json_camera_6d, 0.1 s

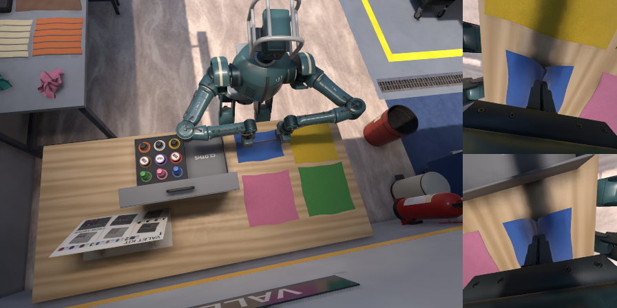R 67 -64 1311, -10 31 94, -16 -94 29, 2. L 271 -87 1339, -10 32 94, 16 94 -30, 2. Base. Camera 1287, 10 -31 -94
{"right": {"position": [0.067, -0.064, 1.311], "rotation": [-0.981, 0.123, -0.148, -0.163, -0.942, 0.295], "gripper": 0.002}, "left": {"position": [0.271, -0.087, 1.339], "rotation": [0.982, -0.123, 0.141, 0.160, 0.941, -0.298], "gripper": 0.002}, "base": [0.000, 0.000, 0.000]}

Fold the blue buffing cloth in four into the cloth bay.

{"right": {"position": [0.069, -0.078, 1.291], "rotation": [-0.981, 0.123, -0.149, -0.162, -0.942, 0.293], "gripper": 0.003}, "left": {"position": [0.272, -0.101, 1.320], "rotation": [0.983, -0.123, 0.139, 0.159, 0.942, -0.295], "gripper": 0.003}, "base": [0.000, 0.000, 0.000]}
